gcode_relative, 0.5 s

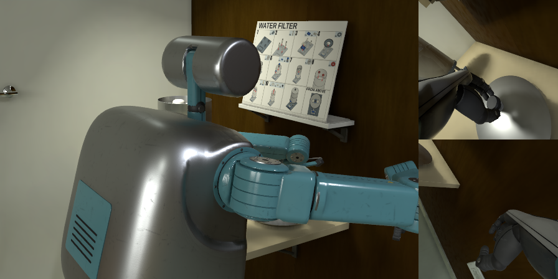R 686 -128 72, 0 0 -100, 93 36 0, 20, tips 16 23 106, 17 72 108, 6 43 74. L 624 289 59, 0 0 -100, -8 -100 0, 31, tips 15 -22 124, 24 -68 125, 7 -68 125. Base. Camera -395 -864 618, 53 82 -23, 84 -54 1

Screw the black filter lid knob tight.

T1 G91 G1 X0.0 Y0.0 Z0.0 A0.0 B0.0 C0.0 S20.0
T2 G91 G1 X0.2 Y-0.4 Z-4.6 A-0.3 B0.1 C-31.2 S11.7
T2 M100 (thumb) 2.0 -22.4 -5.1
T2 M100 (index) -0.7 7.8 -2.0
T2 M100 (middle) -0.9 5.9 -3.0
